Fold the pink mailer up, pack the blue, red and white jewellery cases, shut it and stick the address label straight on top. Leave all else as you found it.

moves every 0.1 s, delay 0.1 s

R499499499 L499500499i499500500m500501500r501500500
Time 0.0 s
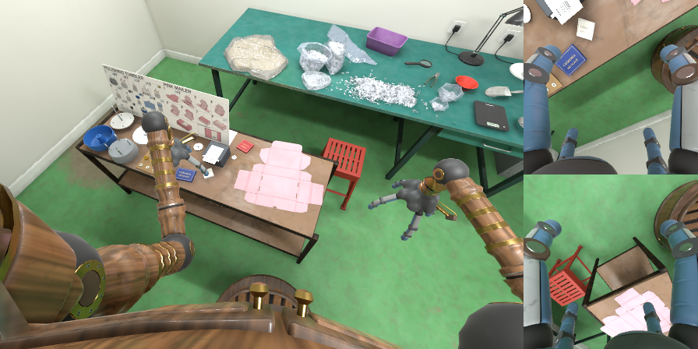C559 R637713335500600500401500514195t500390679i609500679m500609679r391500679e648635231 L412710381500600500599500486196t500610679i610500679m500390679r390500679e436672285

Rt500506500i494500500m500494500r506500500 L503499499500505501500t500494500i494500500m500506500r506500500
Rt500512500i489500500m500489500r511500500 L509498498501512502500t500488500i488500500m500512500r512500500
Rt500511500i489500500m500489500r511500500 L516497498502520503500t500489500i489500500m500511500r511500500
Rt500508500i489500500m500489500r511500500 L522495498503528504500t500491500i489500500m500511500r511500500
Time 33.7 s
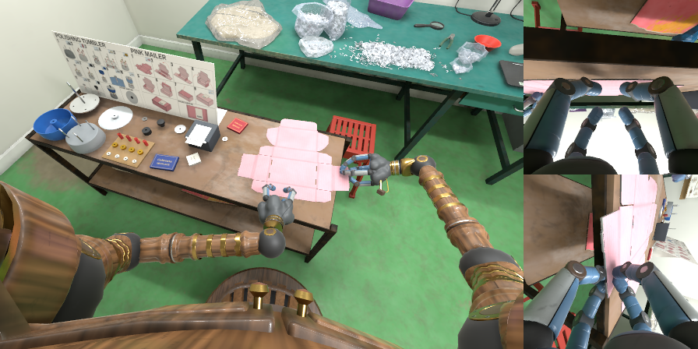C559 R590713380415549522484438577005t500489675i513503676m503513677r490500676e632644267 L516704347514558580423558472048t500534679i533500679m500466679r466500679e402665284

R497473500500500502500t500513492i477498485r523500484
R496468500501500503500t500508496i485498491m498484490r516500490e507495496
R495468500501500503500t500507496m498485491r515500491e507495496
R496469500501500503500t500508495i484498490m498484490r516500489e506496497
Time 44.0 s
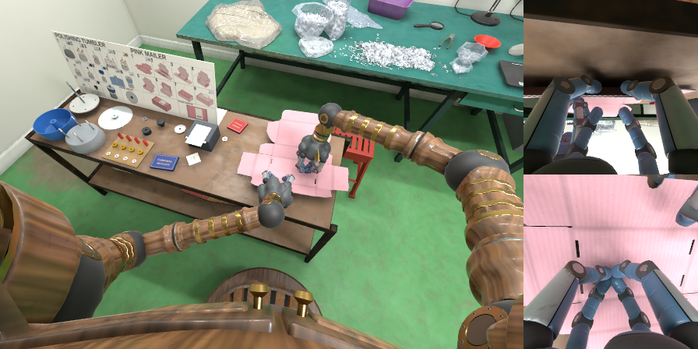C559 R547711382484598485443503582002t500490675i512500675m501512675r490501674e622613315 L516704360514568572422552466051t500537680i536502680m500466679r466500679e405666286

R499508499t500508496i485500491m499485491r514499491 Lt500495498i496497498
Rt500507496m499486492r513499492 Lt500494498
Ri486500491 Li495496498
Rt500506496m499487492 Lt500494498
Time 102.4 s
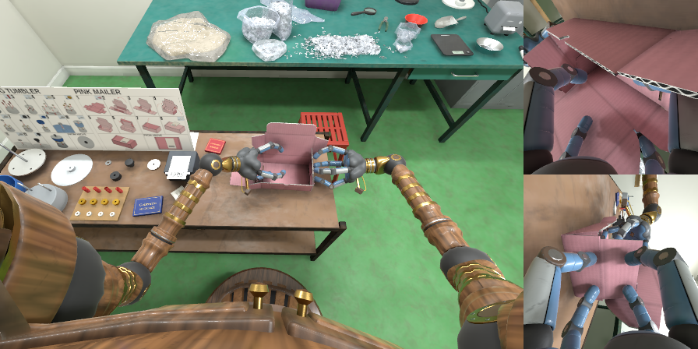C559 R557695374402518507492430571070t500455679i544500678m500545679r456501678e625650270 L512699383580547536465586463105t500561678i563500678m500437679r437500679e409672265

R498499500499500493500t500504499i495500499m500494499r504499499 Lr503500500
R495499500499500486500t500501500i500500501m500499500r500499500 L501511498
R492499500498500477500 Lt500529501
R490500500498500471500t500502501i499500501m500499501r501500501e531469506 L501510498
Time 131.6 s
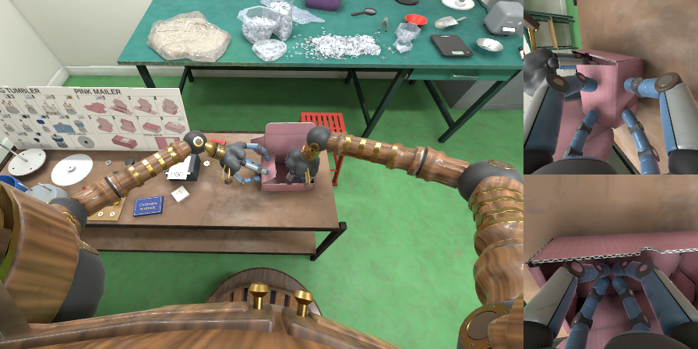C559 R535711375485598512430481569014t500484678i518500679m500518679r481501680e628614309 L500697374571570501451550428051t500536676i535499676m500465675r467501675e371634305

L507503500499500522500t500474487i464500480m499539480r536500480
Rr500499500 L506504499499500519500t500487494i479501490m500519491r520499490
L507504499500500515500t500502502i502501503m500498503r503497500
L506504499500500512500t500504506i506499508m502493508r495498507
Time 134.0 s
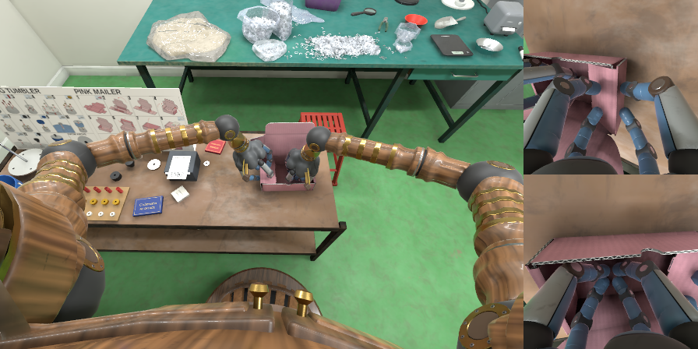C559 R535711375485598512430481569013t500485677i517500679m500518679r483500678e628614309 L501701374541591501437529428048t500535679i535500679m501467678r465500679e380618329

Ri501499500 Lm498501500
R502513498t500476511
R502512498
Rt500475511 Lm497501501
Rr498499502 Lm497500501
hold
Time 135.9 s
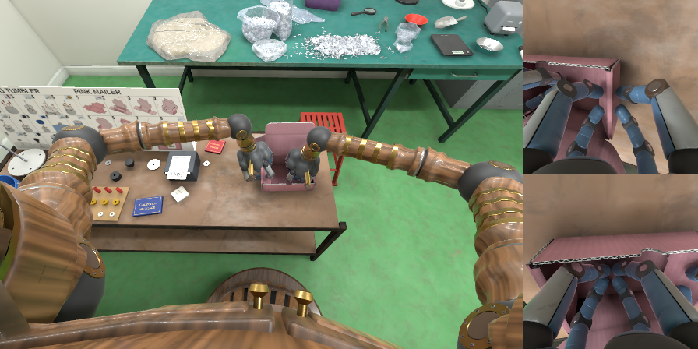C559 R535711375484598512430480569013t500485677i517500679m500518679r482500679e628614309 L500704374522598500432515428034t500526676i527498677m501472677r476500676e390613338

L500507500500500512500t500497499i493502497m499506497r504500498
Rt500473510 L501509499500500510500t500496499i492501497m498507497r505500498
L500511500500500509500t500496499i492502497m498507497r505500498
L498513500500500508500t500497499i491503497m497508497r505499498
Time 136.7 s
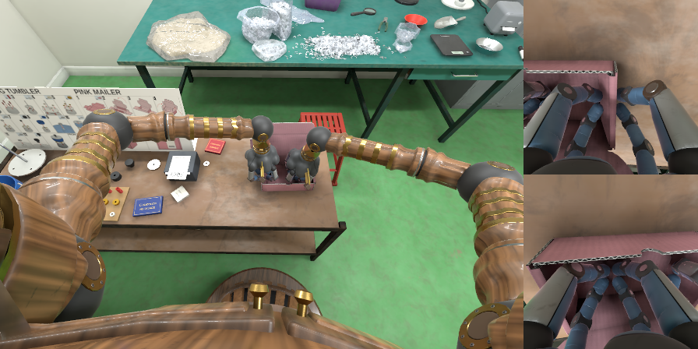C559 R535711375484598512430480569013t500485677i517500679m500518679r482500679e628615309 L501708374502600501430502428027t500521675i524493676m507475675r481503674e403610347

L496508499t500494497i486507494m493513494r509497496
L496507499i485508493m493514493r510497495
Rt500473510 L496506499500500502500t500493496i484507492m493515492r511497494
R502512498r498500501 Lt500492496i483507492m493516492r511497494
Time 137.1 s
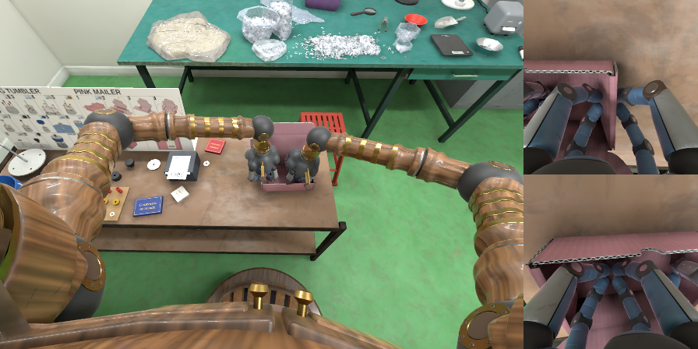C559 R535711375484598513430480569014t500484677i517500679m500518679r483500679e628614309 L501708374502600500431501428026t500521675i524493676m507475675r482503674e403610347

Li482507491m493517491r512497493
Lt500491495i481507490m493518490r513497492
R502511498 Lt500491495i480507490m493519490r514497492
Rr498501501 L497506500t500491495i481506490m495519490r514498492
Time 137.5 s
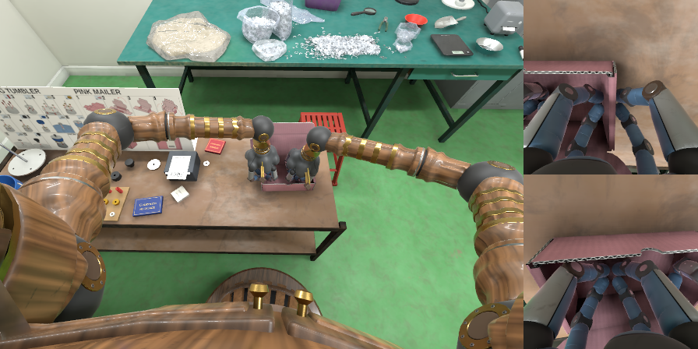C559 R535711375485598512430480569014t500484677i517500679m500518679r483499679e628614309 L500709374501600500431501428019t500518673i519495674m504480673r484502672e403610347

L498505500r513498493
Rt500474510 Lt500492496i488502493m498512494r512498493
Rr497501501 Li487502493m498513494r513498493
Lt500491496i486502492m499514493r514498492
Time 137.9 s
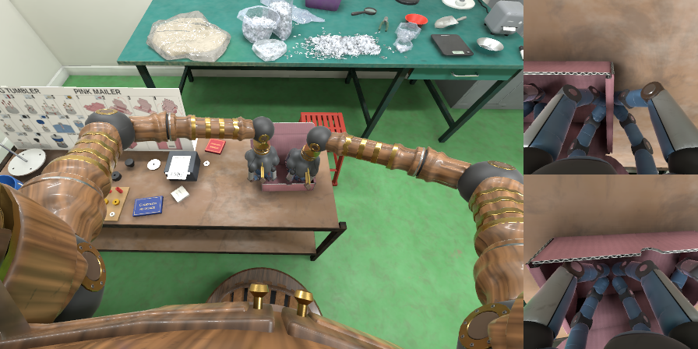C559 R535711375485598512430480569014t500484677i517500679m500518679r482500679e628614309 L500709374500600500431500428011t500515672i515496672m503485672r488503671e404611347

Lt500491495i484502491m499515492r515498492
Lt500490494i483502489m498516490r515498490
Li482501488m498517489r516499489
Rt500475510 L499504499t500489493i481501488r517499489
Lt500488492i480501487m499518488r518499488
L499506499m499519488r518498487
Rr498500500 L499508499t500487492i479501486m499520487r519499487
L499509499t499487491i478501485m499521486r520498486
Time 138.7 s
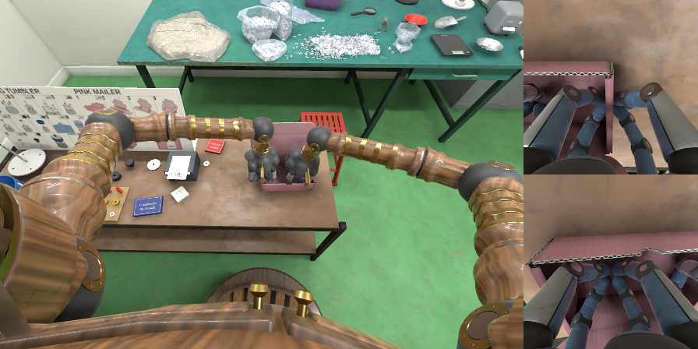C559 R535711375484598512430480569014t500484677i517500679m500518679r482500679e628614309 L500710374500600500431500428009t500514672i515496672m504485672r489503670e404611347

Rr499500500 L499510499i476504483m496523484r521497485
R502512498r501500500 L499510499t500486491i475504482m496524483
L499510499t500486491i474504482m496525483r522497484
Lt500485490i474504481m496526482r523496483
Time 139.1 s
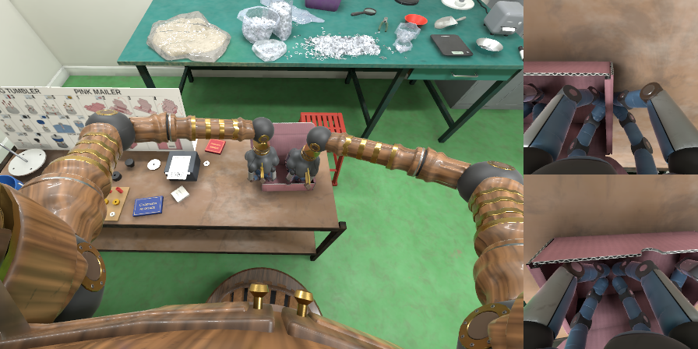C559 R535711375484598512430480569014t500484677i517500679m500518679r481500679e628615309 L500710374500600500431500428009t500514672i514496672m504485671r489504670e404611347

Rr501499500 Li473504480m496526481r524496482
Rr501499500
Rr501499500 L499510499
R502509498t500471510i504500500m500503500r497499500
R502499498t500464509i509500500m500509500r490499500
R502486498t500457508i514500500m500514500r485500500 L499509499
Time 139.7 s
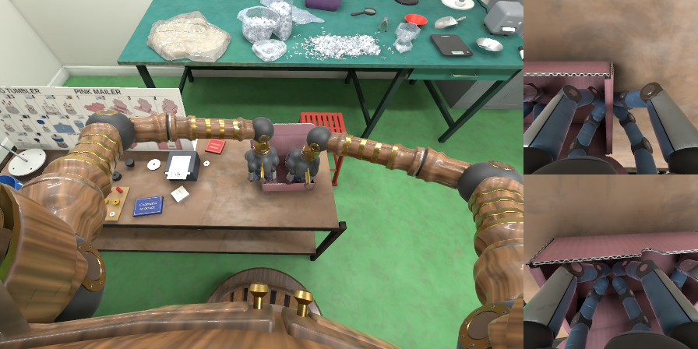C559 R535709375485598512430481569034t500469682i523500679m500523679r477499679e628614309 L500710374500600500430500428009t500514672i514496671m504486671r489504670e404611346

R502468498t500455503i517500500m500517500r483500500e508484502 L499508499e503500501
R501454498501501500500t500470497i517500500m500517500r483500500e511477503 L499507499
R500445499505501500500t500503495e513474502 L499506499
R501443499509501498500t500520496e514475500
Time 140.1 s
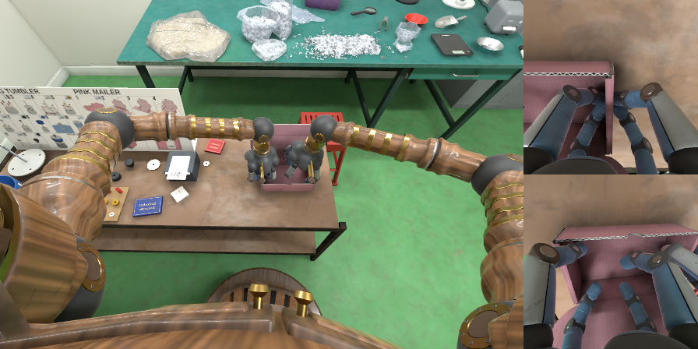C559 R535692374485598515431478569085t500435682i539500678m500539679r460500678e633605309 L500710374500600500430500428009t500514672i514496671m504486671r490504670e403610346

R503441499517501496500t500522497e516475497 L499505499
R503440499524501495500t500513498e515477495
R503438499528502494500e513480495
R503440499529502493500t500502500e508485498
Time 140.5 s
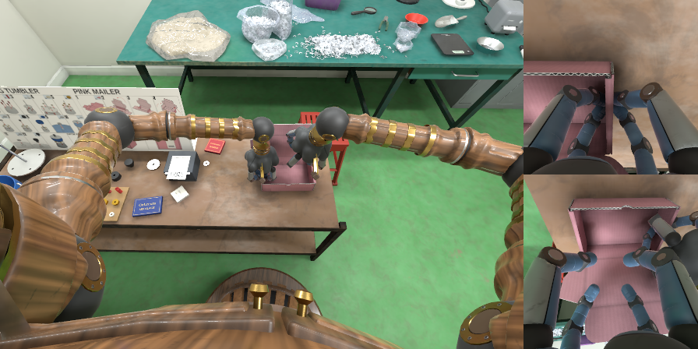C559 R537666375492588546430462561065t500457679i542500679m500542679r457500679e640595307 L500710373500600500430500428009t500514672i514496672m504486671r490504670e403610346

R503451499525502494500e503490500
R502466499518502496500e500493502
R500482500510501498500
hold
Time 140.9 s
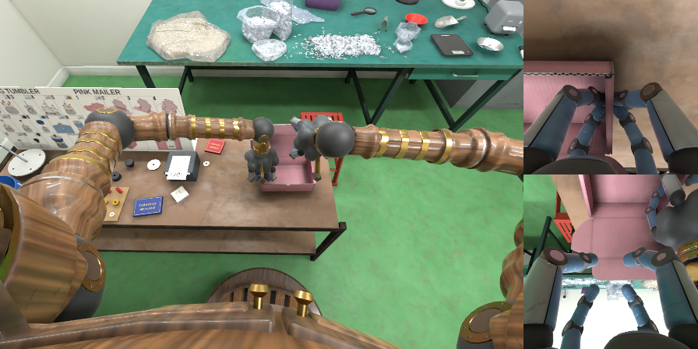C559 R538650376498573568429451550065t500458679i542500679m500542679r457500679e641592307 L500710374500600500430500428009t500514672i514496672m504486671r490504670e403610347

hold
R500500499
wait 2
R500500499
R500501499
hold
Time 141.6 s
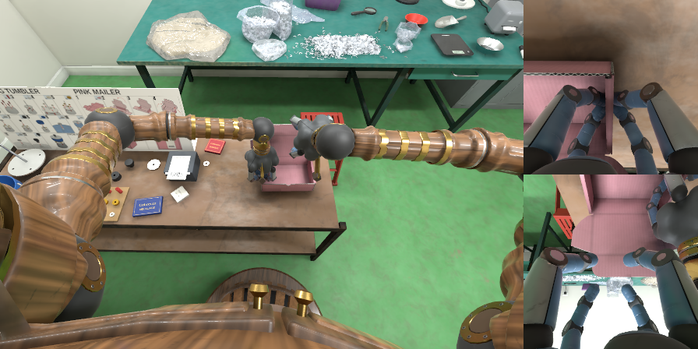C559 R538650376498573569429451550065t500458679i542500679m500542679r457500679e641592307 L500710374500600500430500428009t500514672i514496672m504485671r490504670e403610347

hold
R499499500
R498496507502501500500
R497493517505501500500
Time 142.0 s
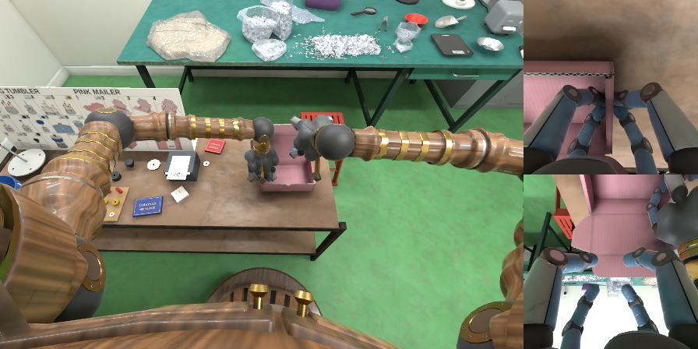C559 R538649377499572569429450550065t500458679i542500679m500542679r457500679e640592307 L500710374500600500430500428009t500514672i514496672m504485671r490504670e403610347

R496491527507500500500
R496491531509500499500e493499508
R496503525509501500500e493507505
R497518515509500500500e495519498
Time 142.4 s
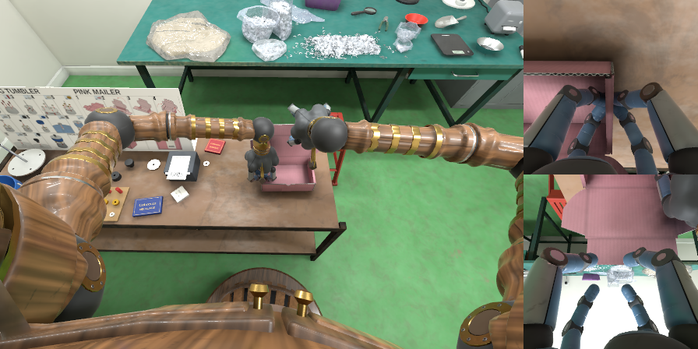C559 R537647389500564577429445545065t500458679i542500679m500542679r457500679e637593310 L500710374500600500430500428009t500514672i514496672m504486671r490504670e404610346

R499529506509500500500e497525493
R500533502508500500500e497527491
R500531506506500500500e496522494
R499526513
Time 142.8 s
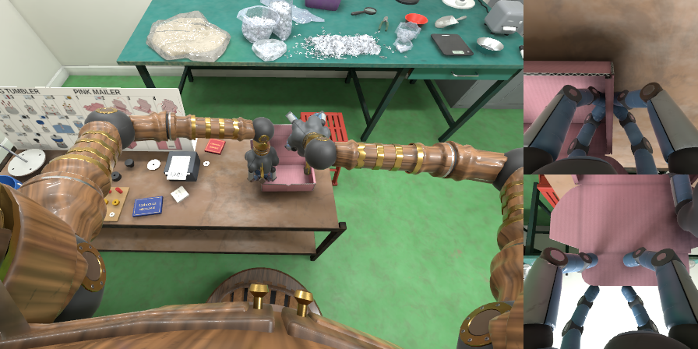C559 R537660393500555584429441539065t500458679i542500679m500542679r457500679e635603308 L500710374500600500430500428009t500514672i514496672m504485671r490504670e403610347

R499519522498500500500
R500515527495500500500i501501501m501500500r501500500
R500516529494500500500i503500502e489494513
R500519529494500500500m504497500e488494514
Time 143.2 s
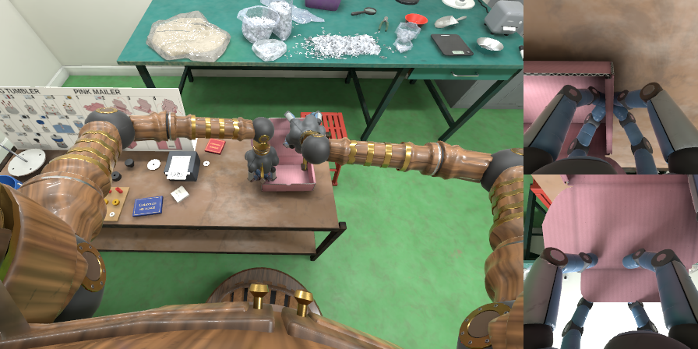C559 R537667404499559581429443542069t500458679i539502677m497546679r455502679e632603311 L500710374500600500430500428009t500514672i514496672m504485671r490504670e404610347

R500523526493500499500i505498502m505495499r504497499
R500527522491500499500i505498502m506494499r505497499
R500530517488500499500i505498502m506493499
R500531511485500500500t500498501i505499502m506493498r505496499e483493516
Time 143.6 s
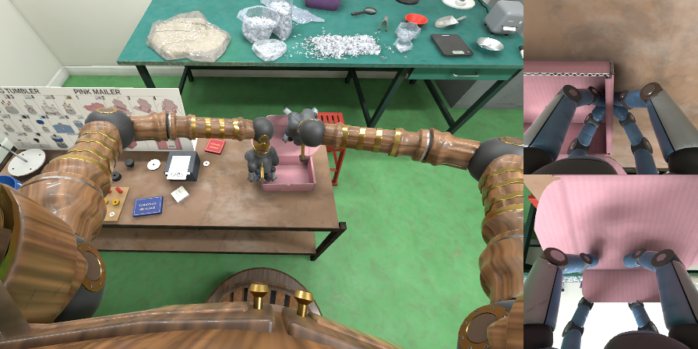C559 R537677414500570572429449549067t500459678i542500679m499545679r456502679e626602317 L500710374500600500430500428009t500514672i514496672m504486671r490504670e404610347

R500530504482500500500m505493499
R499526498482500499500t500498501i504499501m504493498r504496499
R499517496489499500500i504498501
R499506495498499500500r504497499
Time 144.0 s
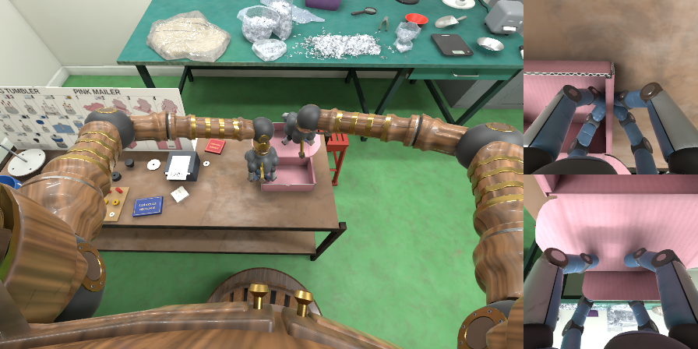C559 R537688415500584555429461559062t500460678i542501679m501542679r458499679e621598322 L500710373500600500430500428009t500514672i514496672m504486671r490504670e404610346

R499495493507500500500t500496501i504497501
R499488491516500500500t500495501m502495498e510510489
R500483490522500500500i504497501r503499499e514511485
R500479489526500500500t500496501r503500499e514519481
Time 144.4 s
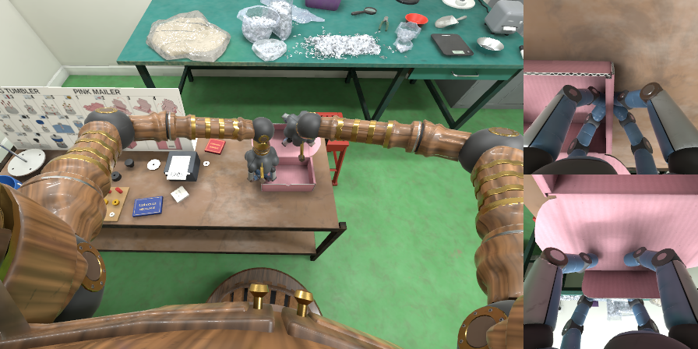C559 R537682414500571570429451550064t500457679i544499679m502541679r459498679e625601318 L500710373500600500430500428009t500514672i514496672m504485671r490504670e403610346

R500475486526500501500t500498501m501497499r502501499e514524478
R499471481524499501500i502500501
R499467481518500500500i501501501m500498499r500501500
R499465484511500500500t500500501i500502500m499499499r498501500e508501492
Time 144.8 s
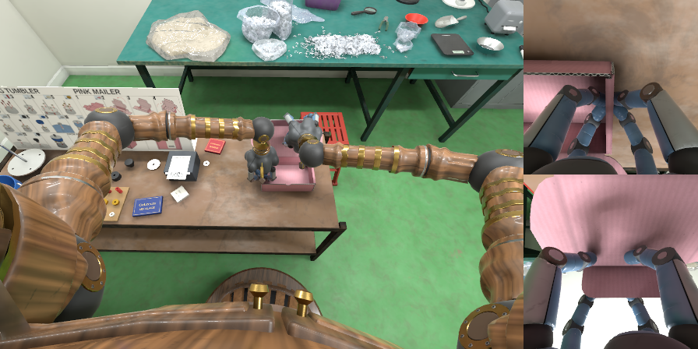C559 R537667407500544590429437531064t500455680i546498680m502539678r460499678e631608310 L500710374500600500430500428009t500514672i514496672m504486671r490504670e403610347

R499467482506500500500t500502500i498502499m498502500e509493495
R499471475i497501499m498503501r498501501e510492495
R500478472t500502499m499503501e509495494
R500485474e507498494
